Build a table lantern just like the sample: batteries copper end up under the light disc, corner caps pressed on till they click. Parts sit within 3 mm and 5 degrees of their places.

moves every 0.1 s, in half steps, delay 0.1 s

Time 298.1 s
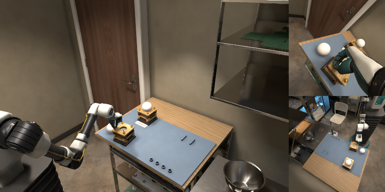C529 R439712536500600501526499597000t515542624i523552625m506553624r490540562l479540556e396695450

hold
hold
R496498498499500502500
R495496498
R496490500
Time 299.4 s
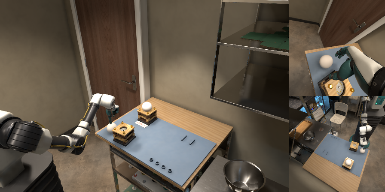C529 R432708554499600499495501600076t515502625i525592626m506592626r490541564l478539559e397685464

R482550531
R491544509503494499500r500499501
R496528498
hold
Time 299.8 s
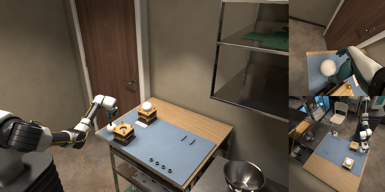C529 R429717560500600499484501599085t515497624i524597626m506597625r490540566l478539559e398680469

hold
hold
R500514500
R500530500
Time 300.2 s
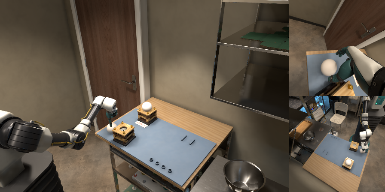C529 R429718560500600499485501599085t515497624i524597626m506597625r490540566l478539559e398680468

R501546498502500501500
R500548500
R501548498
R498542499t500505500i500496500m500495500
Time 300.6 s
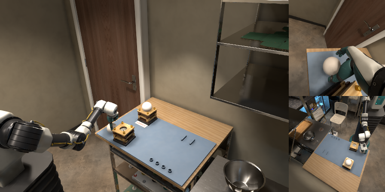C529 R430727560499600500485500599085t515497624i524597626m506597625r490540566l478539559e398681467

R496528498
R496512498i500496500m500495500
Rt500504500i500496500m500495500
R498498499t500504500m500495500
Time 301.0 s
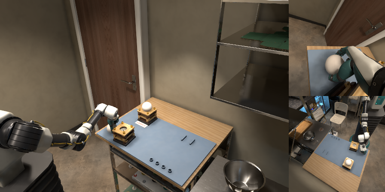C529 R430732560499600500485500599073t515502624i524591626m506590625r490540566l478539559e398681467

Rt500504500i500496500m500495500
Rt500499500i500496500m500500499
Rt500501500i500501500
Rt500509500i500498500m500496499r500500499
Rt500518500i499494500m500492500r500500497l501501498
Rt501522499i499490500m500489499l501501497
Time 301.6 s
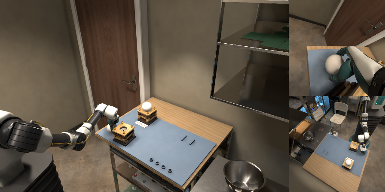C529 R430732560499600500485500599072t515503624i524590626m506589625r490540566l478539559e398681467

Rr500500497
Rt501522499i499489500m500488499r500500497l501500498
Rr500500497l501500498
R496484498r500500497l500500498
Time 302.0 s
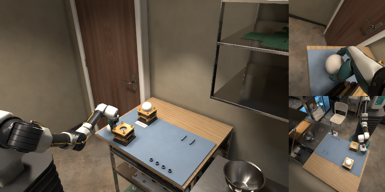C529 R430732560499600500485500599069t515505624i524589625m506588625r490540561l479539555e398681467

R496462498r500500497l500500498
R498428499
R500394496r500501498l500501498
R517380481501508498500
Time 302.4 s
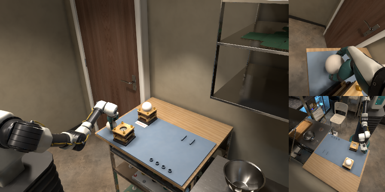C529 R430724560499600500485500599069t515505624i524589625m506588625r490540559l479539553e398681467

R541390457498522499500
R567410433498536499500r499501499l500501499
R584424419498544499500
R586446415500544500500
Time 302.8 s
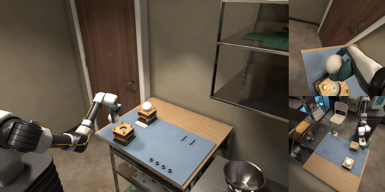C529 R441703550500600500505500600069t515505624i524589625m506588625r490541557l478541552e403684463

R580468424500540500500r500501499l500501499
R556500444498530499500
R529526469
R507534490
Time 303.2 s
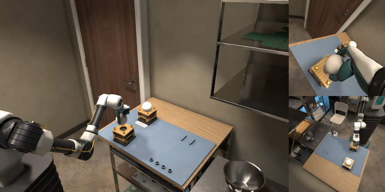C529 R453701538500600500525500597069t515505624i524589625m506588625r490542556l478542551e409688455

R498522499
hold
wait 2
R497498497
R496502498
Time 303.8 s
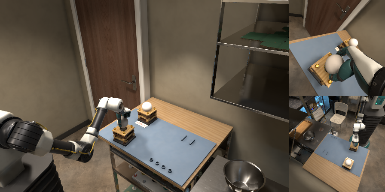C529 R454705538501600500525500597069t515505624i524589625m506588625r490542556l478542551e409689454

R496506498
R496508498
R498508499502500501500
R498508499
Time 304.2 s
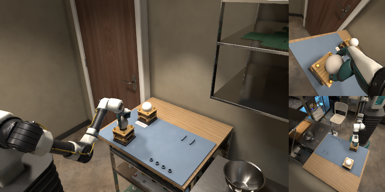C529 R453706538501600500525500597069t515505624i524589625m506588625r490542556l478542551e409689453

R499508497
R496508498
R498506499
R496506498
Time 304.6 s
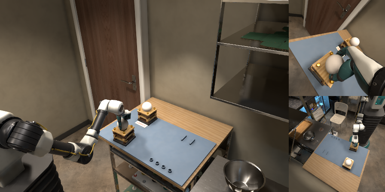C529 R454709538500600500525500597069t515505624i524589625m506588625r490542556l478542551e409690452

R498506499
R496506498
R496504498
R496506498
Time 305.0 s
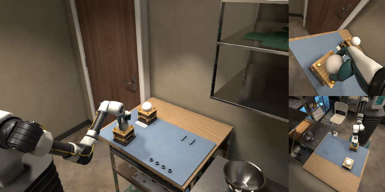C529 R454711538500600501525499597069t515505624i524589625m506588625r490542556l478542551e408690452

R498504499
hold
R498496499
hold
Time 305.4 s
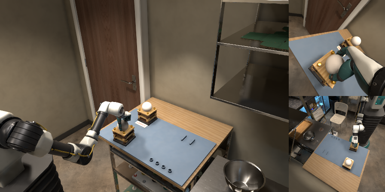C529 R454711538500600500525500597069t515505624i524589625m506588625r490542556l478542551e408690452

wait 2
R496496498
Rt500522498i500490500r500501500
Rt500516499i500493500m500492499
Rt500504500i500498500m500498500r499500500
Rt500499500i499501500m500501500r500499500
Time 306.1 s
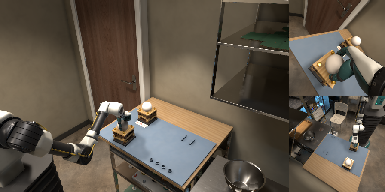C529 R454711538500600500525500597069t515504624i524589625m506588625r490543556l478542551e408690452

Rt500497500i499504500m500503500
Rt500495500i500506500m500506500
Rt500494500i500507500m500508500r500499502l500499501
Rt500496500i500504500m500506500r500499506l501498505
Ri500501500m500502500r500499505l500498504
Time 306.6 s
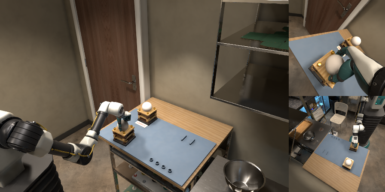C529 R454711538500600501525499597081t515498624i524595625m506594625r490542556l478542551e408690452

R498494499l501498506
Rr500500502
R498488499r500500502l501499504
R496468498r500500502
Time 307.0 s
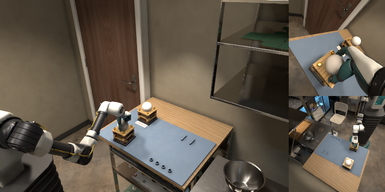C529 R454711538500600501525499597085t515497624i524596625m506596625r490541562l479539557e408690452

R496442498r500500502
R497408497r500500502
R493390486r500500502
R480402452
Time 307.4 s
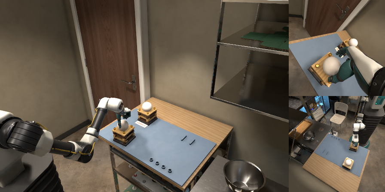C529 R454702538500600501525499597085t515497624i524596625m506596625r490541565l479539559e410688454

R464434414
R452470385
R448494374
R447506374
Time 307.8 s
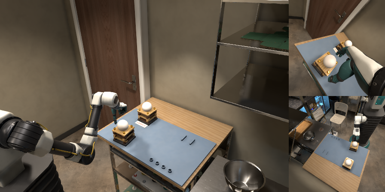C529 R448688525501600501525499597085t515497624i524596625m506596625r490541566l479539560e411691449

R451508384
R460508408
R469506436
R481502468
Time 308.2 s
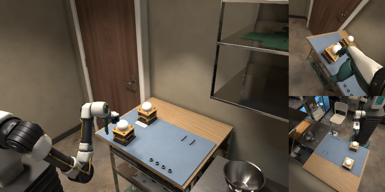C529 R439690501501600501525499597085t515497624i524596625m506596625r490541566l479539560e413700426

hold
hold
hold
hold
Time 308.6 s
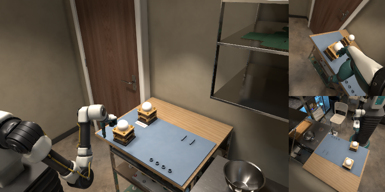C529 R437690498500600501525499597085t515497624i524596625m506596625r490541566l479539560e414700424

hold
R497500501
hold
hold
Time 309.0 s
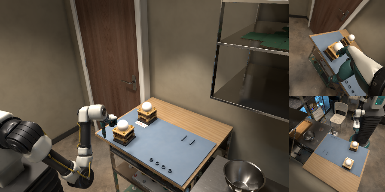C529 R438690498500600501525499597085t515497624i524596625m506596625r490541566l479539560e414700424

hold
hold
hold
hold
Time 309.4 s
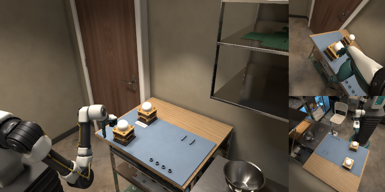C529 R438690498500600501525499597085t515497624i524596625m506596625r490541566l479539560e414700424

hold
hold
hold
hold
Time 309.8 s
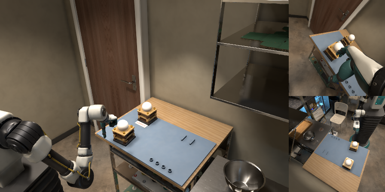C529 R438690498500600501525499597085t515497624i524596625m506596625r490541566l479539560e414700424

done
